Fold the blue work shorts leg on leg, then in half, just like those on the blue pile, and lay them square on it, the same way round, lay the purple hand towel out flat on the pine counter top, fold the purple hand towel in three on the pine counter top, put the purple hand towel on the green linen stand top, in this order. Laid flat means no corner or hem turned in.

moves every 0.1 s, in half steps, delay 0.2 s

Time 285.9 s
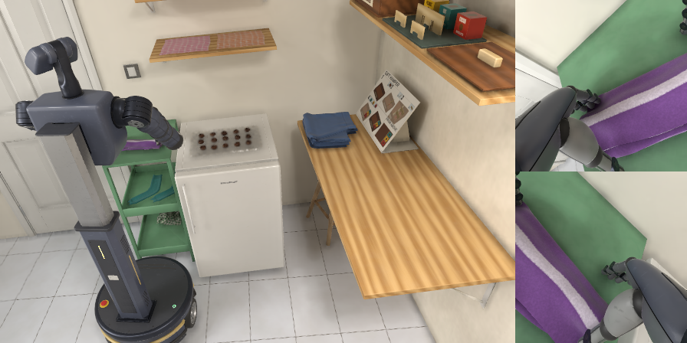C536 R334779723500599488483512598096t515488623i521606624m504606626r488606621l472605602e381731638 L281779717501599489505489401096t515512623i521394624m504394625r487393622l472396602e215705658

Li500502501
Li499503501m499496500
Li499505501
R501498502 L498500501i499505501
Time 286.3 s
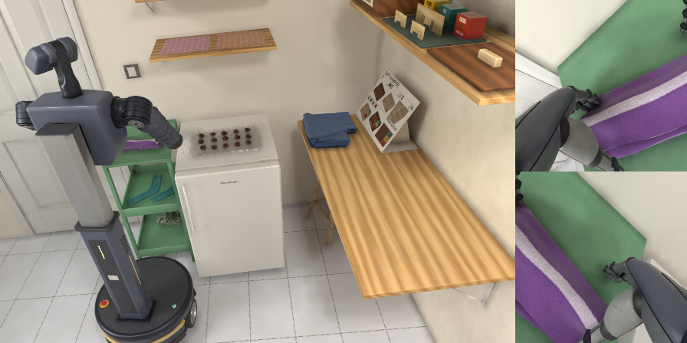C536 R334779724500599488483512598096t515488623i521606624m504606626r488606621l472605602e381730638 L281779718501599489505489401096t515512623i521395624m504393625r487393622l472396602e215705658

R501484502 L498486501i500505501
R500468500502500499500 L498472501i500504501
R500454494506500498500 L499454498502500501500i500502501m500499500
R501444487508500500500 L502444493509500502500i500495499m500503500
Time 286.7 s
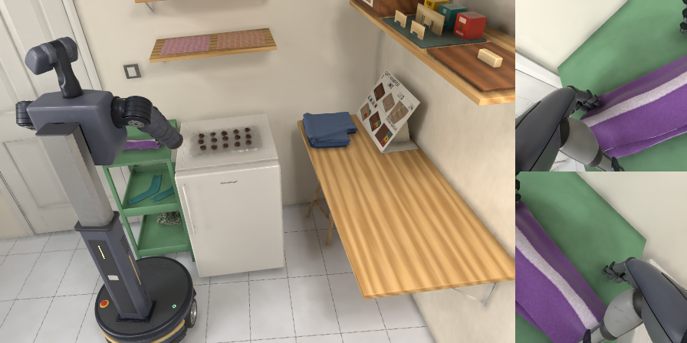C536 R334778724500599488483512598096t515488623i521606624m504606626r488606621l472605602e381730639 L281778718501599488505488401096t515512623i520400625m504391625r487393622l472396602e215704658

R502440483511500501500 L502440491511500501500i501493498
R503444481513500501500 L501442489511500501500
R501450479510500499500 L501448489511500501500e484478500
R502458483508500500500 L500458492508500500500i500499500
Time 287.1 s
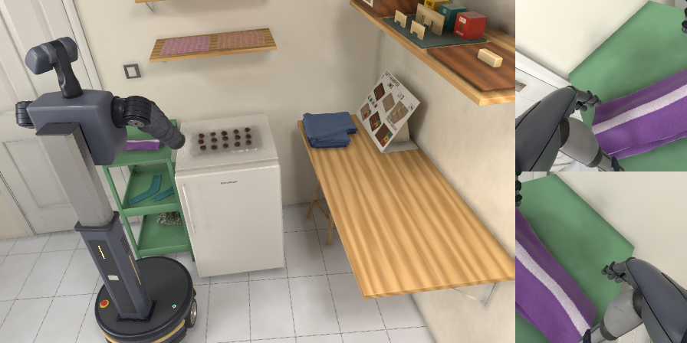C536 R334766722500600494483506598096t515488623i521606624m504606626r488607621l472605602e385731637 L281767717500600493505493400096t515512623i521397625m503392625r487393622l472396602e211701657

R502478491 L501476496
R499494496
hold
hold
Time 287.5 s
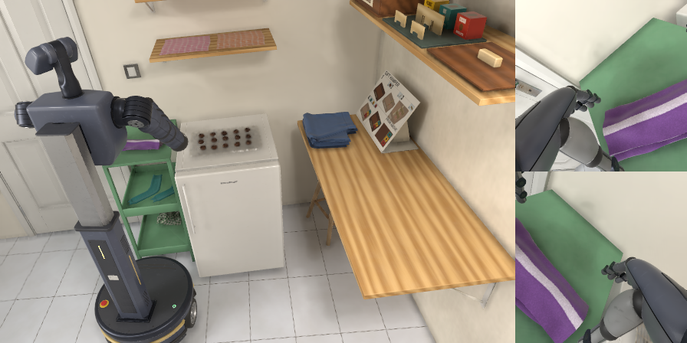C536 R335758719500600500483500599096t515488623i521606624m504606626r488607621l472605602e388732635 L281758716500600499505499400096t515512623i521394624m503393625r487393622l472396602e209697657

hold
hold
hold
hold
hold
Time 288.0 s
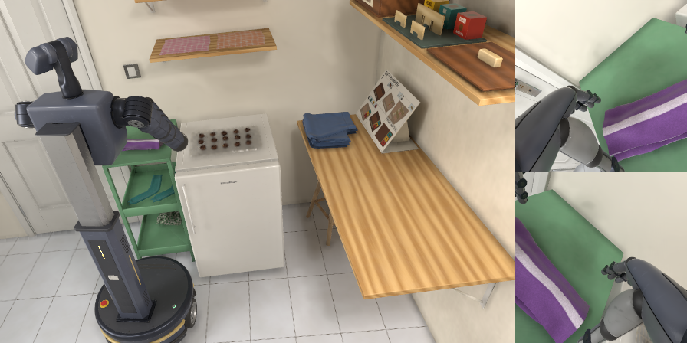C536 R334758719500600500483500599096t515488623i521606624m504606626r488607621l472605602e387732635 L281758716500600499505499400096t515512623i521394624m503393625r487393622l472396602e209697657

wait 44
R491504488496506499500
R479508475492510500500e493498506
R476512471490512501500e498492509
R481516476489514499500e491496506
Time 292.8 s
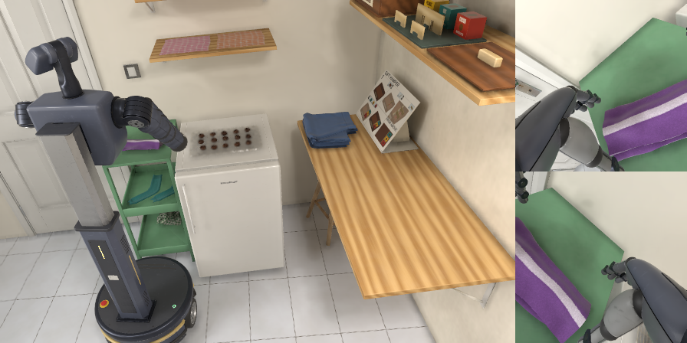C536 R333759717500600498485502599096t515488623i521606624m504606626r488607621l472605602e387732635 L281758716500600499505499400096t515512623i521394624m503393625r487393622l472396602e209697657

R482524480487516499500e480504501
R485528483487514499500
R488528487487514499500
R491528490490514501500
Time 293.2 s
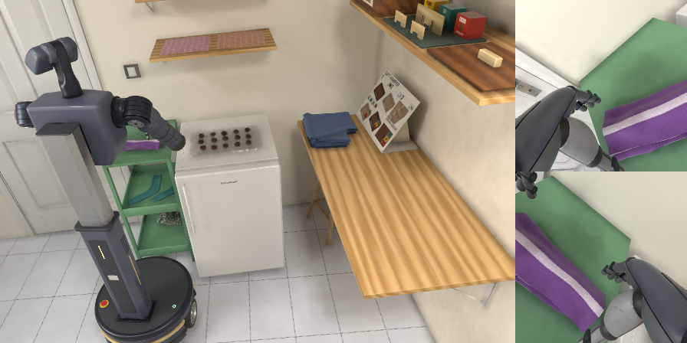C536 R329763712500599489496511599096t515488623i521606624m504606626r488607621l472605602e384731636 L281758716500600499505499400096t515512623i521394624m503393625r487393622l472396602e209697657

R494530493490514501500
R495530495490512501500
R497528495494508500500
R497526497
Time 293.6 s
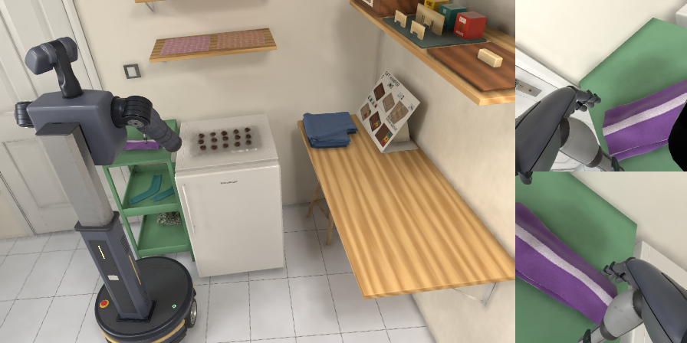C536 R327769710498598481506519598096t515488623i521606624m504606626r488607621l472605602e380733636 L281758716500600499505499400096t515512623i521394624m503393625r487393622l472396602e209697657

R499524498
R499520498
R499512498 L500500500
hold
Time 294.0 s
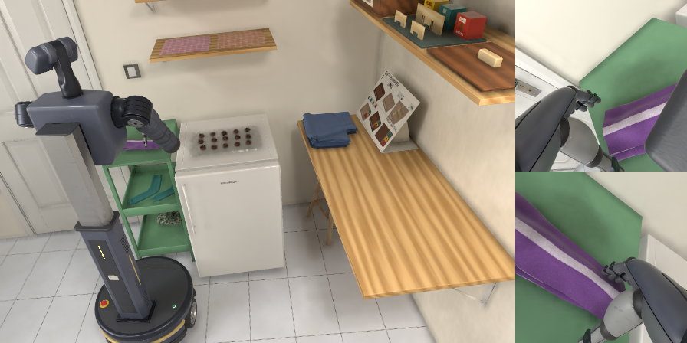C536 R326775709498598479508521597096t515488623i521606624m504606626r488607621l472605602e378734635 L281758716500600499505499400096t515512623i521394624m503393625r487393622l472396602e209697657

hold
R502502499m501500499
R502506499
R501512498
R499512498
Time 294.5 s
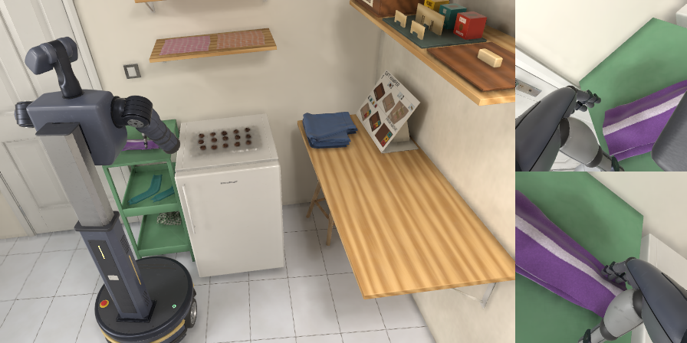C536 R326776709498598480508520598096t515488623i521606624m504607626r488607621l472605602e378734634 L281758716500600499505499400096t515512623i521394624m503393625r487393622l472396602e209697657

R499508498
R499506498m500500501
hold
R502506499
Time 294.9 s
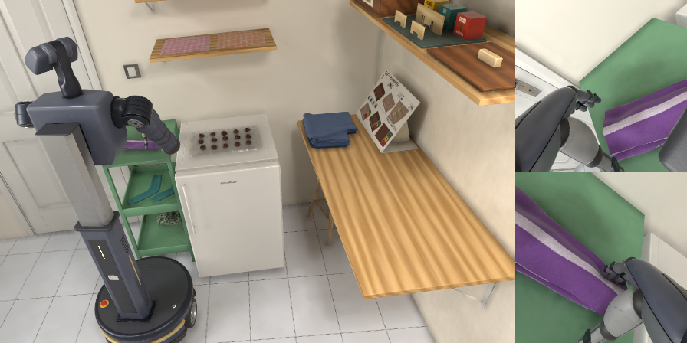C536 R326777709498598480508520598096t515488623i521606624m504606625r488607621l472605602e378734634 L281758716500600499505499400096t515512623i521394624m503393625r487393622l472396602e209697657

Rr499500501
R501506498m499500500
hold
hold
R502506499i500499500
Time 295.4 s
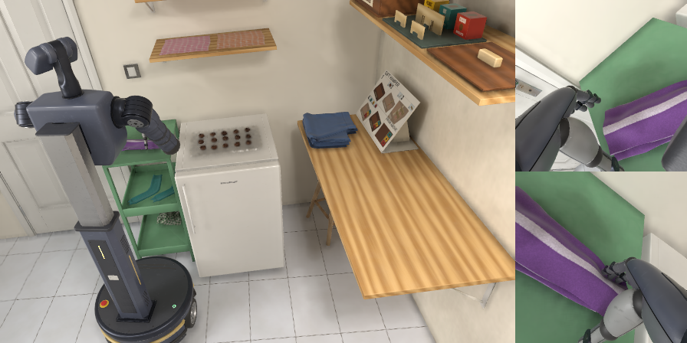C536 R326778709498598481508519598096t515488623i521606624m504606625r487607622l472605602e378735633 L281758716500600499505499400096t515512623i521394624m503393625r487393622l472396602e209697657

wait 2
Rm499500501
Rr500500499
Ri501497501
Ri501496501
Ri501495502
Ri500494502
Ri500494502
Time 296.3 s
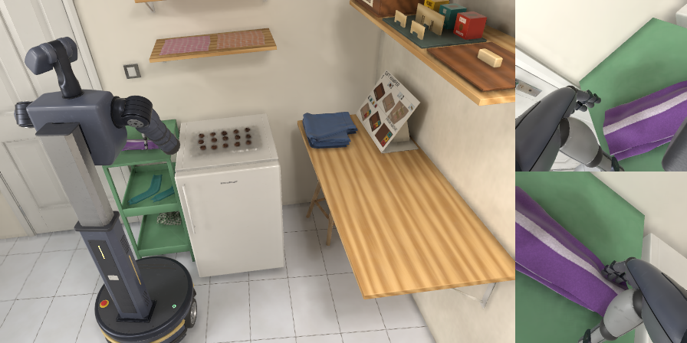C536 R326778709498598481508519598096t515488623i521605624m504606625r488607621l472605602e378735633 L281758716500600499505499400096t515512623i521394624m503393625r487393622l472396602e209697657

Ri500494501
Rm500501500
Ri500495501r500501501
Rm500502500
Ri500495501
Rm499502500
Ri500495501r499499500
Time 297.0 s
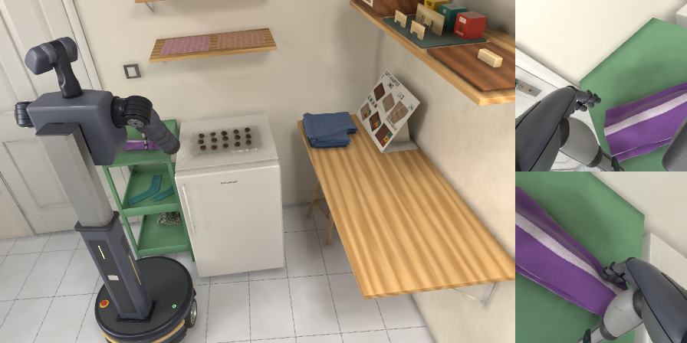C536 R326778709498598481508519598096t515488623i521599626m504606626r488608622l472605602e378735633 L281758716500600499505499400096t515512623i521394624m503393625r487393622l472396602e209697657

Ri501495502
Ri501494502
Rm499502500
Ri501496501
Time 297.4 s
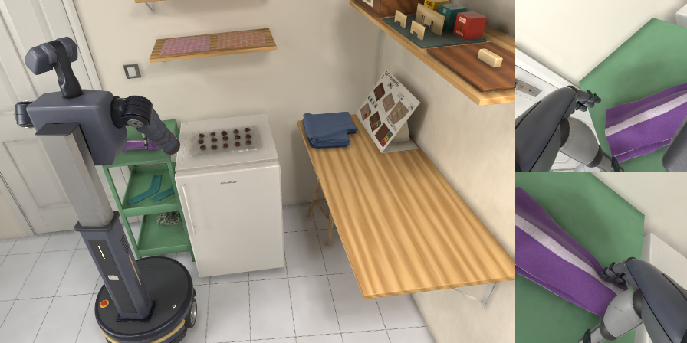C536 R326778709498598481508519598096t515488623i520598626m504606626r488607622l472605602e378735633 L281758716500600499505499400096t515512623i521394624m503393625r487393622l472396602e209697657

R501506502i501497500m499503499r499500499
R500506508496496501500i501498500
R501506512496494501500i501500500
R500506515498494499500
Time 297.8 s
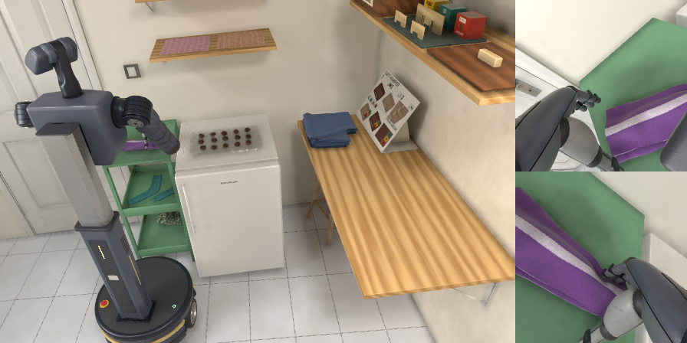C536 R326778709498598481508519598096t515488623i521596627m504607625r488606621l472605602e378735633 L281758716500600499505499400096t515512623i521394624m503393625r487393622l472396602e209697657

R500506515i500501500m500501500
R500506515498494501500i500502499
R500506516498494501500i500503499r500500501
R500508516498494501500i501504499m501502500
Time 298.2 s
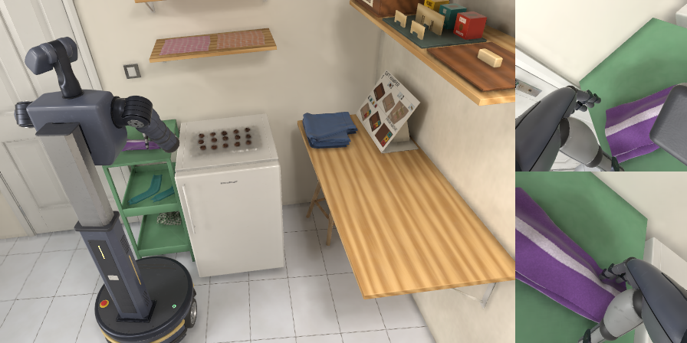C536 R326778712500598480504520598096t515488623i521595627m503606625r487607621l472605602e377733636 L281758716500600499505499400096t515512623i521394624m503393625r487393622l472396602e209697657

R500508516498494501500
R500508516498494501500
R500508516498494501500i500503499
R500508516498494501500
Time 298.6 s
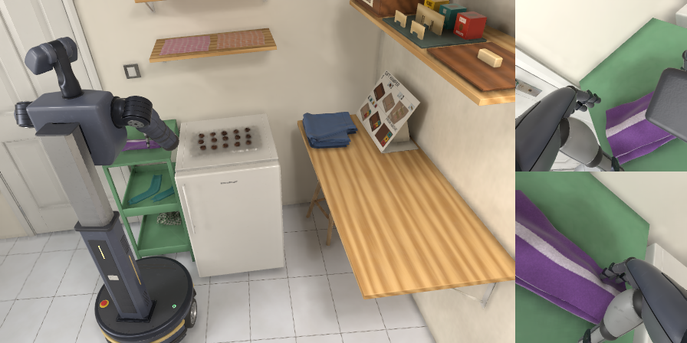C536 R326779715500598480500520598096t515488623i521596626m504606625r487607622l472605602e376732638 L281758716500600499505499400096t515512623i521394624m503393625r487393622l472396602e209697657

R500508516
R500508516496496501500i500502500
R502508516496494501500i500501500
R502510516498494499500r501500500
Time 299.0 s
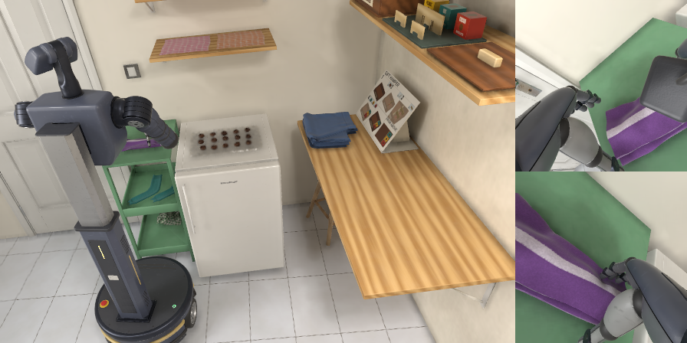C536 R326779719501598481496519598096t515488623i521597626m504606625r487607622l472605602e375730640 L281758716500600499505499400096t515512623i521394624m503393625r487393622l472396602e209697657

R502510516498494499500i500502499
R500510516496494501500m501503500
R501508512496496501500i500502500m501504500
Ri500502500
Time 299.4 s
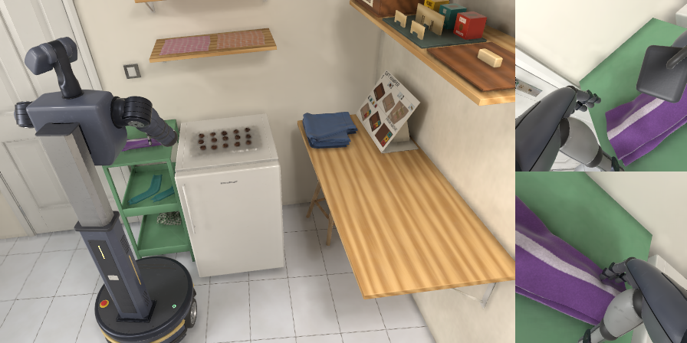C536 R326779722502598481492519598096t515488623i521595626m504605625r488607622l472605602e375728642 L281758716500600499505499400096t515512623i521394624m503393625r487393622l472396602e209697657

hold
Rm500504500
hold
Rm500504500
hold
Ri499501500m500505500
hold
R501502502500500500500t500502500m500503499r499499500l500499500
R501498502t500514502i500493500m500492500r499491500l500493504
R501492502t500516501i501492499m500488500r500488500l500492504
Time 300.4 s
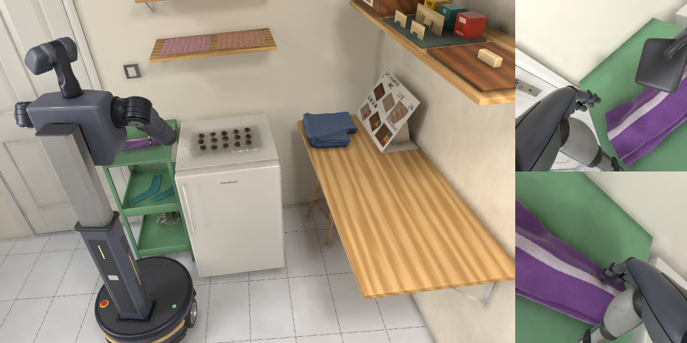C536 R326779723502598481491519598096t515488623i520596627m504606626r488607622l472605602e374728643 L281758716500600499505499400096t515512623i521394624m503393625r487393622l472396602e209697657

R501484502501498502500t500514501i501493499m500488500r500489499
R499482502507498502500t500505500i501500499m500489500r500489500l501493503
R499486502513498501500t500504500i500497500m500490500r500495500l501491503
R501490504515498500500t500511500i500495500m500499500r500494500
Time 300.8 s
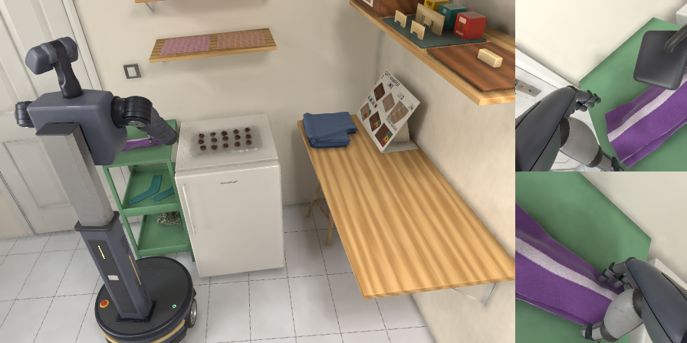C536 R326777724502598482490518598073t515504625i521588626m504596626r488595622l472597606e375728643 L281758716500600499505499400096t515512623i521394624m503393625r487393622l472396602e209697657

R502494506515498502500t500502500i500497500m500497500
R499500504515498502500t500507500i500496500m500496500r500493500l500495500
R499504504513498503500t500496500i500501500m500496500r500499500l499500500
R499504502513498503500l500502500
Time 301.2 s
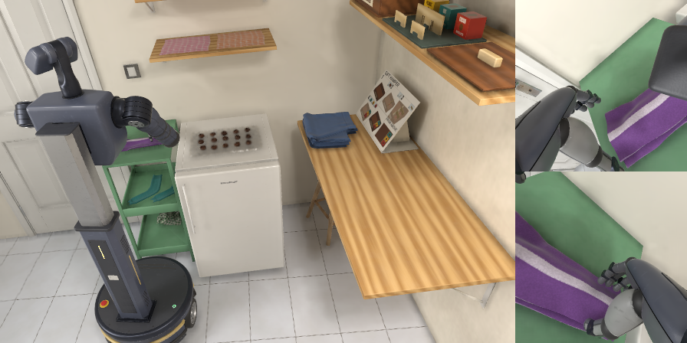C536 R326774725501600492489508599060t515512625i521584626m504589626r487587622l473588609e377729640 L281758716500600499505499400096t515512623i521394624m503393625r487393622l472396602e209697657

R499508502511498501500l500502500
R498512501506498500500
R501512502504498501500
R501514502l500501500
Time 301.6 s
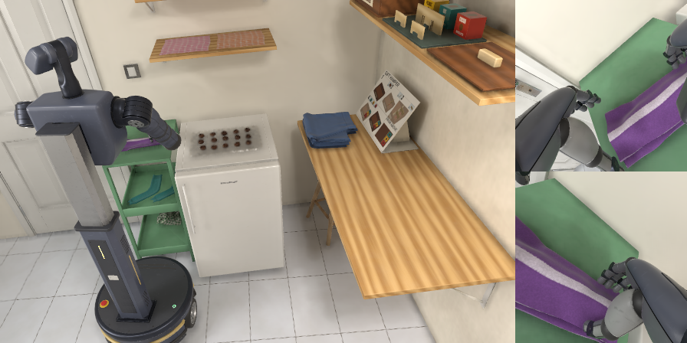C536 R326776726499600501487499599061t515509625i521585626m504585626r487585622l472588609e379731637 L281758716500600499505499400096t515512623i521394624m503393625r487393622l472396602e209697657

R500516500
R499516498
R499514498
hold
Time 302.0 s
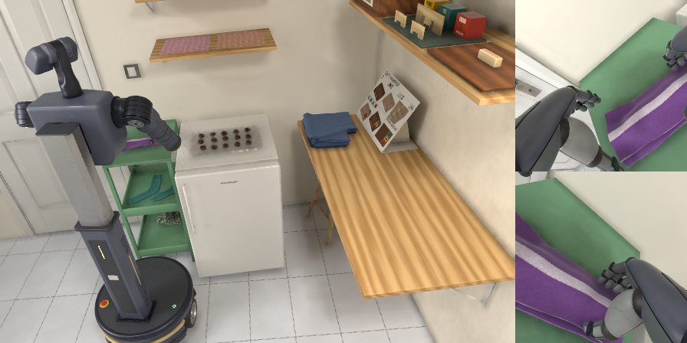C536 R326779726499600503486497599062t515508625i521585626m504585626r487585622l472588609e379732637 L281758716500600499505499400096t515512623i521394624m503393625r487393622l472396602e209697657

hold
hold
R500506500t501501500
R500508500t501501499
R502508499
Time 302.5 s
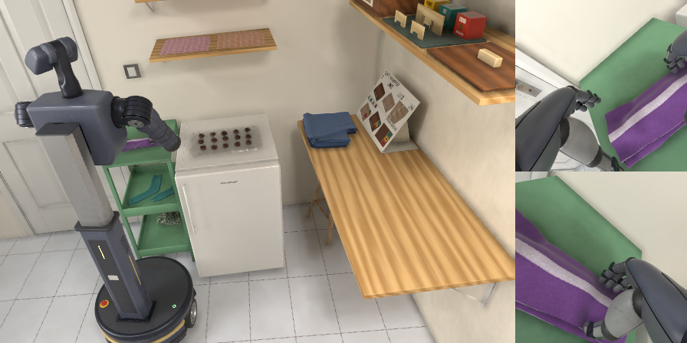C536 R325780726499600503486497599062t514508625i521585626m504585626r487585622l472588609e378732636 L281758716500600499505499400096t515512623i521394624m503393625r487393622l472396602e209697657

R502508499
Rt502502500
hold
Rt502502501
hold
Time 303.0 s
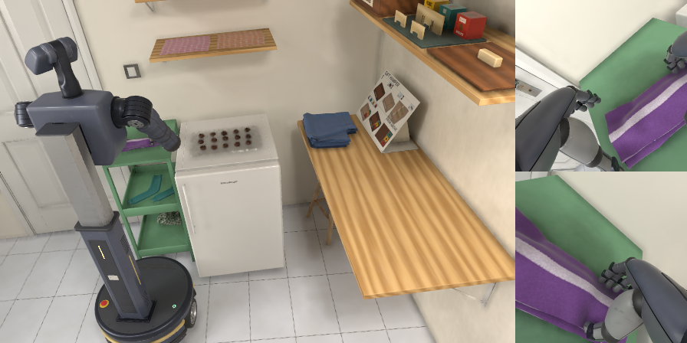C536 R326781726499600503486497599062t515508624i521585626m504585626r487585622l472588609e378732636 L281758716500600499505499400096t515512623i521394624m503393625r487393622l472396602e209697657

hold
R500508500
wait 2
Rt503497501i500505500m500505500r500505500l500503499
R501506498t503486501i500513500m500514500r500513500l500510496
R501508496t503477498i500519499m500520500r500517500l500515493
R502508491t503476494
R504508491t501482493r500507500l500506497
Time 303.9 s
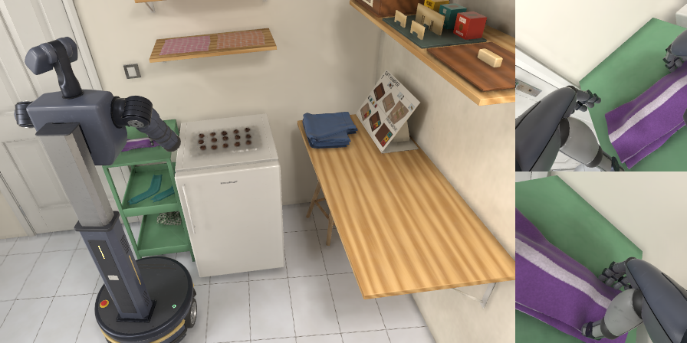C536 R325780726499600503486497599071t515505626i521592626m504591626r487592622l472592608e378732636 L281758716500600499505499400096t515512623i521394624m503393625r487393622l472396602e209697657

R504508491t500490495r500504500
R502504493r500503500
R502502493t499500500
R502504493t500503502
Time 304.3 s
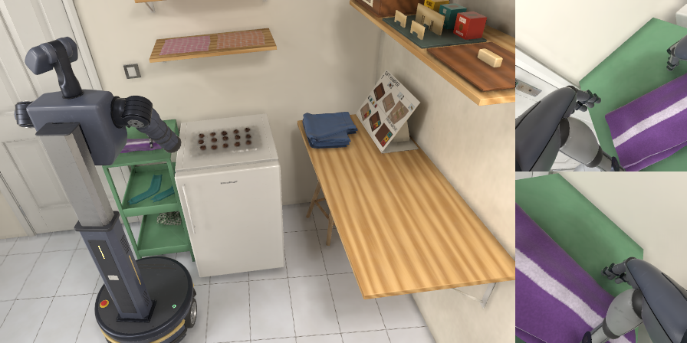C536 R326781724499600503486497599096t518479619i521604625m504606626r487606622l472604602e379733635 L281758716500600499505499400096t515512623i521394624m503393625r487393622l472396602e209697657

R500506494t500504503
R502506493t499505503
R502506493t498506502
R502506493t498507502
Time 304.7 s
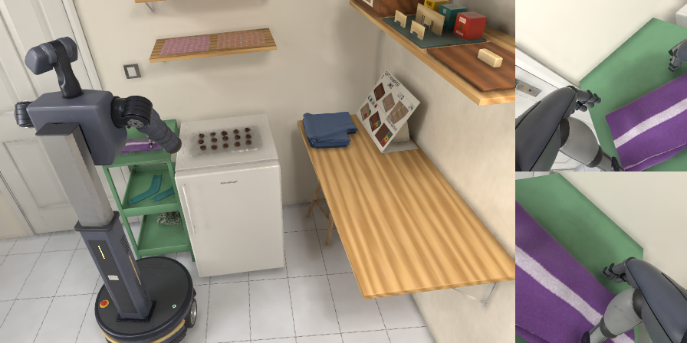C536 R326781723499600503486497599096t517480620i521604625m504606626r487607622l472604602e379734634 L281758716500600499505499400096t515512623i521394624m503393625r487393622l472396602e209697657

R502506493t498507502
R503506495t498508502
R503508497t498507502
Rt498507502
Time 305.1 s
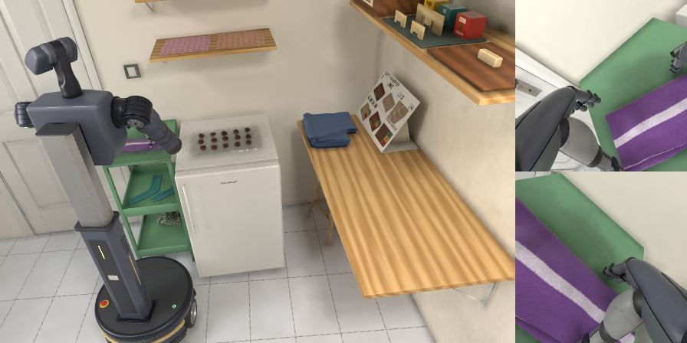C536 R326781722499600502486497599096t516484621i521604625m504606626r487607622l472604602e380734633 L281758716500600499505499400096t515512623i521394624m503393625r487393622l472396602e209697657

hold
Rt498507502
R504506501t498508502
Rt498509502
Rt498509502
Rt498509502
hold
